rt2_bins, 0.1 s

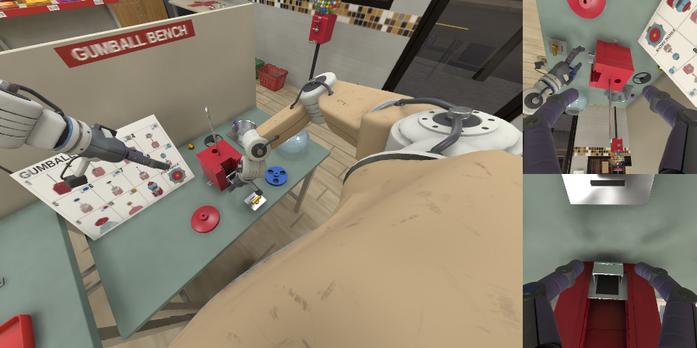R 426 -275 50, 44 -4 -90, 3 100 -3, 60, tips 0 -39 146, 0 38 146. L 475 -59 334, 16 -47 -87, 94 34 0, 76, tips 0 47 146, 0 -45 147. Base. Head -44 53. Camera 71 -54 665, 43 -42 -80, -70 -71 0

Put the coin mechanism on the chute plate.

0 123 128 132 128 141 129 122 128 128 128 128 128 128 128 128 128 128 128 128 101 128 128 128 128 128 128 128 128 128 128 128
